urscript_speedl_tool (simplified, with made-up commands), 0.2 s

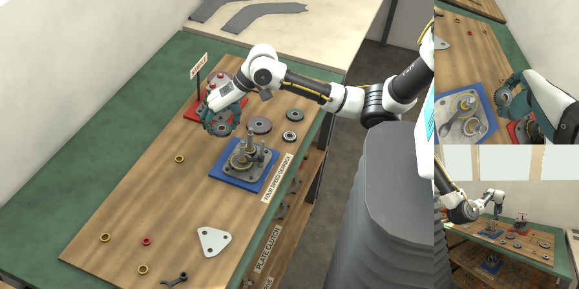R 18 943 1019, -1 100 0, -98 -1 -22, 47, tips 15 16 124, 24 77 125, 6 78 125, -10 43 56, -22 42 51. Camera 1074, 0 70 71, 100 -1 0

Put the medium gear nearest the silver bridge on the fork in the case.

speedl(in_tool([0.155, -0.089, -0.125, -0.01, -0.01, -0.85]), a=5)
rq_move(170)
set_thumb([0.000, 0.000, 0.000])
set_index([0.000, 0.000, 0.000])
set_middle([0.000, 0.000, 0.000])
set_ring([0.000, 0.000, 0.000])
set_little([0.000, 0.000, 0.000])
